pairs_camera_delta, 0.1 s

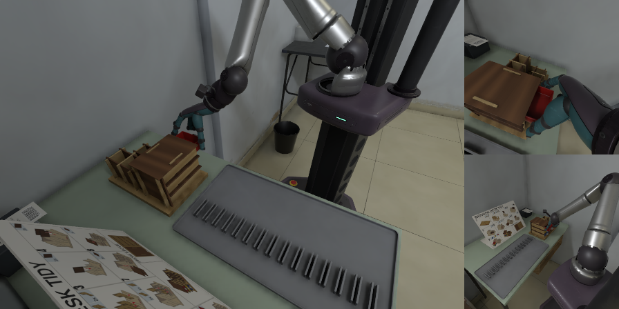R -140 -44 720, -20 93 32, -85 -33 41, 96, tips 15 -11 123, 24 104 125, 6 105 126, -10 42 64, -21 39 58. Base. Camera 558, -5 -75 -66

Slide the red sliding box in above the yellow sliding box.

position x=+0 y=+0 z=+0 thumb thumb_x=+0 thumb_y=+0 thumb_z=+0 index index_x=+0 index_y=+0 index_z=+0 middle middle_x=+0 middle_y=+0 middle_z=+0 ring ring_x=+0 ring_y=-1 ring_z=+2 little little_x=+1 little_y=-1 little_z=+1
